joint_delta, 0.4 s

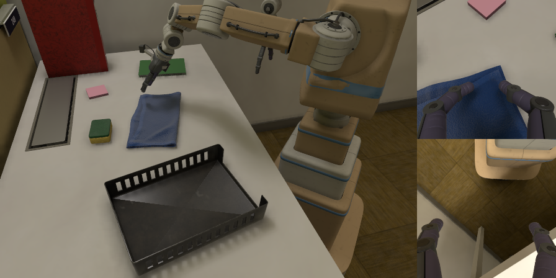R joints 99 20 -96 115 -84 4 95, 336 -155 73, 0 0 -100, 0 100 0, 126, tips 0 -74 146, 0 74 147. L joints 100 7 -123 48 -55 -1 -119, 646 246 73, 48 15 -87, 25 -97 -3, 37, tips 0 27 146, 0 -27 147. Torso joints 399. Camera -76 1031 672, 39 -67 -64, -86 -50 0

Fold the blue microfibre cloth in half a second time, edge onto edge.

R500501500500500500500500i500500500 L480473485494532459498499t500500500i500500500
